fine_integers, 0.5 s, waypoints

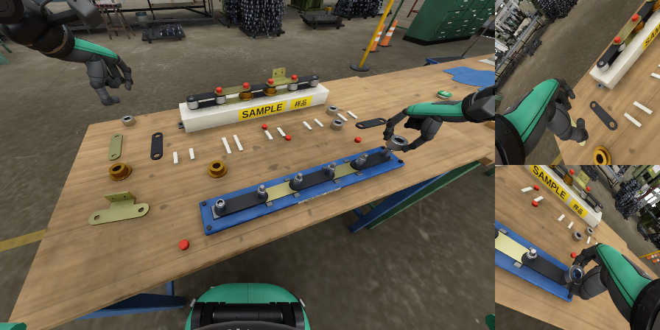R 500 -411 85, 1 0 -100, 94 35 1, 35, tips 15 21 124, 23 70 125, 6 71 125, -10 42 56, -22 42 51. L 549 304 184, 1 1 -100, -100 0 -1, 29, tips 16 -16 107, 16 -77 107, 6 -43 74, -10 -40 66, -21 -39 60. Base. Head 0 40. Camera 162 0 391, 64 0 -77, 0 -100 0
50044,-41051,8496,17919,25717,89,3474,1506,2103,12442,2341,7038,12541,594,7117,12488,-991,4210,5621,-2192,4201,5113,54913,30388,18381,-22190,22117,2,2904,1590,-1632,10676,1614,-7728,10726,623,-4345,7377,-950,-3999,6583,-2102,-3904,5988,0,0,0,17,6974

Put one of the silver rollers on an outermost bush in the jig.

50057,-40873,8024,18053,25919,46,2050,1619,3599,12139,2244,6270,12362,589,6435,12290,-1000,4228,5598,-2124,4125,5128,54853,30404,18445,-22211,22082,16,2874,1526,-1489,10798,1605,-7765,10821,625,-4322,7324,-953,-3994,6581,-2082,-3900,5989,15,18,-1,15,6974
